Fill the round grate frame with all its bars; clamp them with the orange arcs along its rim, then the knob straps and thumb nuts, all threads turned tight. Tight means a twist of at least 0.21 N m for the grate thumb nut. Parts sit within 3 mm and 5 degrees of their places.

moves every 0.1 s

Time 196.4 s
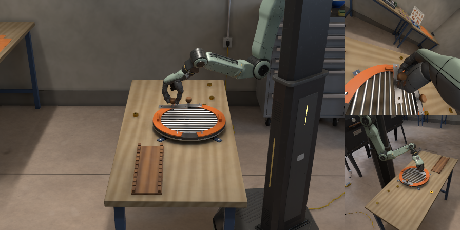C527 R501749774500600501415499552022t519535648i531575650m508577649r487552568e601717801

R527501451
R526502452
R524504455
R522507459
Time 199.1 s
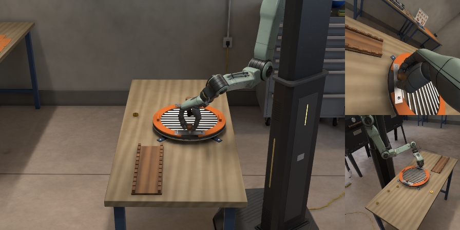C527 R518765740499600503413498550022t519535648i531575650m508577649r487552568e603716792

Rt501509498i499495499m500496499
Rt501500500i500499500m500499500
Rt500499500i500501500m500501500
hold
Rt500500499i500501500m500501500
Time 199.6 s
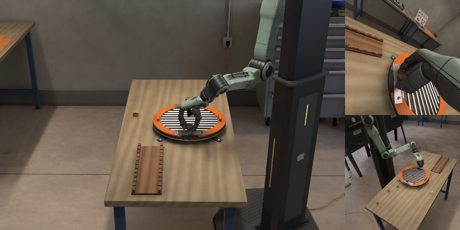C527 R518765740499600503413498550027t520532648i531577651m508579650r487552568e603716792

Rt500499500i500501500m500501500
Rt500496500i500505500m500505500r500500501
Rt500492500i499511499m500510499r500498505
Ri500509499m500508500r500499506
Rt500496500i500505500m500503500r500499506
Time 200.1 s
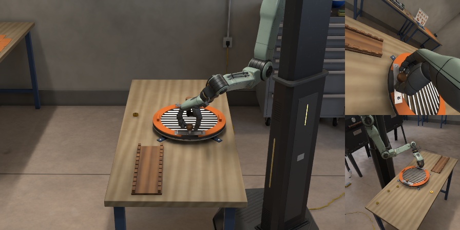C527 R518765740499600503413498550043t519525648i531587650m508588649r487550573e603716792

Rr500499506
Rr500498505
Rr500499504
hold
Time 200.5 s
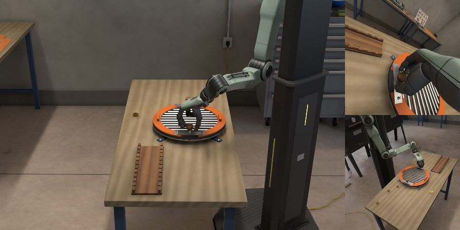C527 R518765740499600503413498550044t519525649i531588650m508587650r487549579e603716792

R500495500r500500501
R500486500
R496476504500498501500
R488468512500495500500
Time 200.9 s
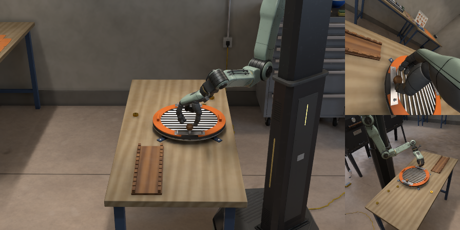C527 R517757742498600503412497548044t519525649i531588650m508587649r487549580e603716792

R478470522500490499500
R469480532500486499500m501500500
R463490538500483500500
R461495539500482500500
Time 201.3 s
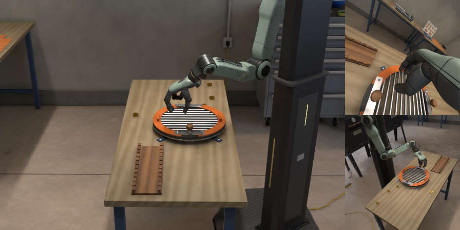C527 R503749756500600502404499527044t519525649i531588650m508587649r487549580e602716797

R461498539500482501500
R461500539499482501500
R461500540499482500500
R461500540500482500500
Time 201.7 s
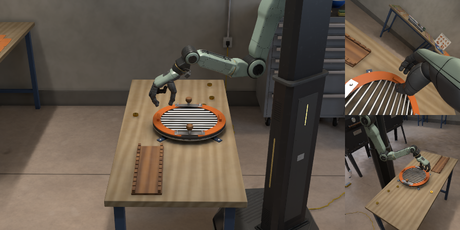C527 R486749773500600501400500500044t519525649i531588650m509587649r487549580e596716801

R460500539500482501500
R460500539500482501500
R461501539500482500500
R461502539499482500500
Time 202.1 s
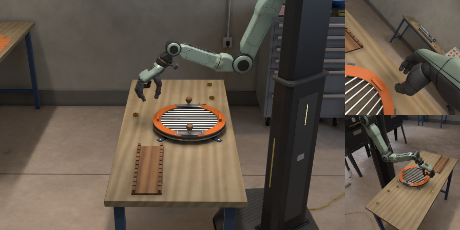C527 R469749791501600501404501472044t519525649i531588650m509587649r487549580e582712806

R463506537499483501500
R467513535500484501500
R472521530500487500500
R478529522500490500500
